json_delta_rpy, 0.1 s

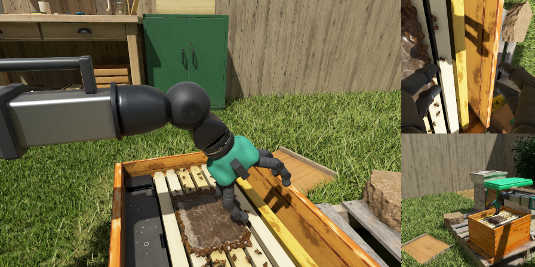R 151 -789 480, 9 -59 -80, 12 -79 60, 90, tips 19 -53 147, 18 53 147, -18 53 147, -18 -53 147. Camera -214 -612 785, 90 -14 -41, -15 -99 0

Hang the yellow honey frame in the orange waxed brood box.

{"arm": {"position": {"x": -0.3, "y": 0.7, "z": 1.9}, "rotation": {"roll": -0.5, "pitch": 0.0, "yaw": 0.0}, "grip": 0.71}}
